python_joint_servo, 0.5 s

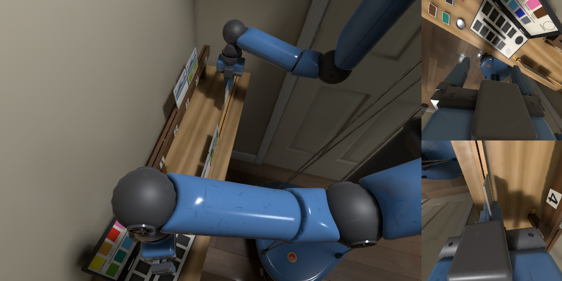R joints 31 1 99 0 -100 -101, 392 -401 104, 0 0 -100, 94 -34 0, 7. L joints -3 32 81 0 -114 3, 610 188 252, 0 0 -100, 0 -100 0, 94. Torso joints 845. Base. Camera 547 301 758, -8 -56 -82, -99 10 3
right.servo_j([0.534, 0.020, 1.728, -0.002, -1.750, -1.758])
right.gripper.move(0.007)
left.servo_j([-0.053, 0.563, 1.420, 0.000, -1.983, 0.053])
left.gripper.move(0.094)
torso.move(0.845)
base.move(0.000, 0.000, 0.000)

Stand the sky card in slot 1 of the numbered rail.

right.servo_j([0.303, 0.146, 1.717, -0.011, -1.871, -1.522])
right.gripper.move(0.000)
left.servo_j([-0.052, 0.561, 1.424, 0.000, -1.985, 0.052])
